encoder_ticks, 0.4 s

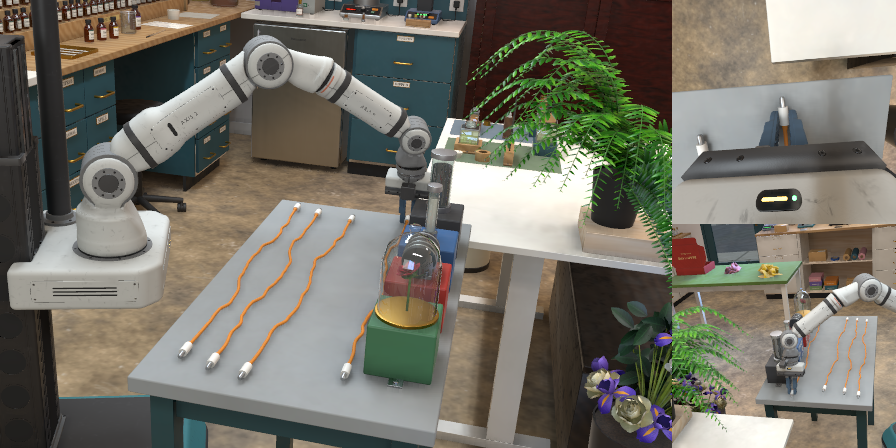R joints -6 48 73 15 54 -73, 734 118 14, 8 22 -97, 94 -34 0, 13. Torso joints 362. Camera 290 -1605 687, 14 92 -37, 99 -13 6
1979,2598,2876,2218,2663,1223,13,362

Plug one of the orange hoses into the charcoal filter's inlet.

1977,2593,2881,2219,2669,1226,0,362
